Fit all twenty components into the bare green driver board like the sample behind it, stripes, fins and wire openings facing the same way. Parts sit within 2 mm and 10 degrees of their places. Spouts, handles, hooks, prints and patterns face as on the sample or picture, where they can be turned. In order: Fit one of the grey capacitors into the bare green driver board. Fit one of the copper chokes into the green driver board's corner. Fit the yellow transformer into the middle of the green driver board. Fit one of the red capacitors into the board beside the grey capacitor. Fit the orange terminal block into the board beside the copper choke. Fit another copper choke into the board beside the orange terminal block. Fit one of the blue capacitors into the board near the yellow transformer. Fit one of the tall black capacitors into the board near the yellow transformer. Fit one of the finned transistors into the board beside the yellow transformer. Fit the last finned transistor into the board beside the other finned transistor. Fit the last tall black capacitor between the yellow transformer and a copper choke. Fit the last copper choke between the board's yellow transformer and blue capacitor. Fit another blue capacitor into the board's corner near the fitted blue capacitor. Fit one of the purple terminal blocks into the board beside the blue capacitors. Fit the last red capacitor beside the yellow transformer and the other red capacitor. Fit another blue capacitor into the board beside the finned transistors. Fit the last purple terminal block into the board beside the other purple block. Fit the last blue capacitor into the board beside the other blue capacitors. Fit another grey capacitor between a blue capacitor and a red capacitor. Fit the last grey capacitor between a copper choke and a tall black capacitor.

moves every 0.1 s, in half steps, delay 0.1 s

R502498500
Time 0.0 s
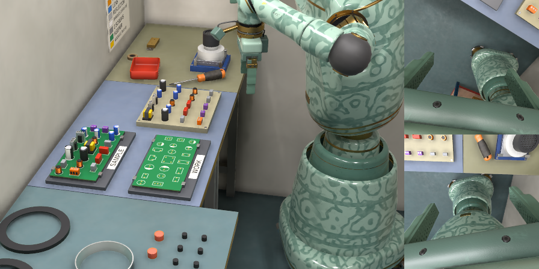C531 R520675734501600500492500600110e526634805 L526698633500600499492501600110e578656584

B500503496
L502498500 B499509484
B498518469
B498527455
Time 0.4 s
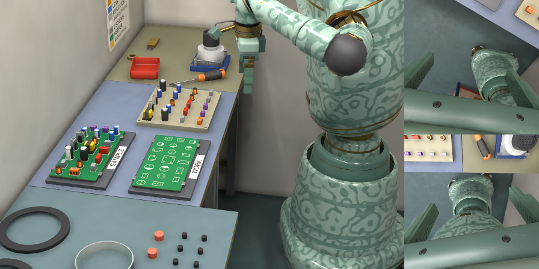C531 R521675735501600500497500600110e531634806 L523698634500600499497501600110e572656582

B498535443
R500500498 B498540434
B498543429
B498543428
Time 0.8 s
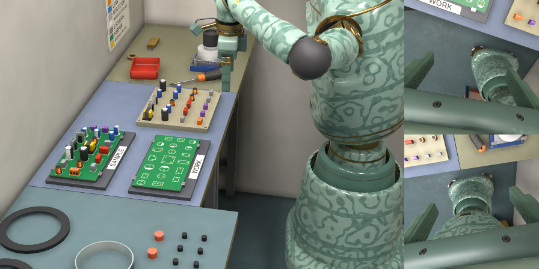C531 R527675737501600500516500599110e550634805 L510698637500600499516501599110e549656577

B498542431
B498538438
B498532447
B498524459
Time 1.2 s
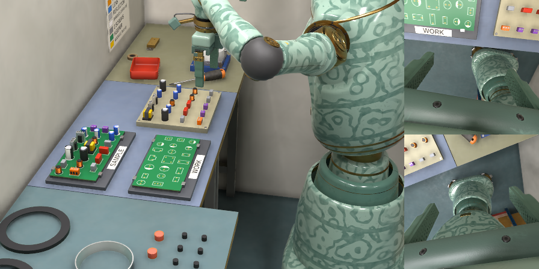C531 R534675738501600500534500594110e569634800 L498698643500600500534501594110e525656577

B499515473
B500506489
hold
hold
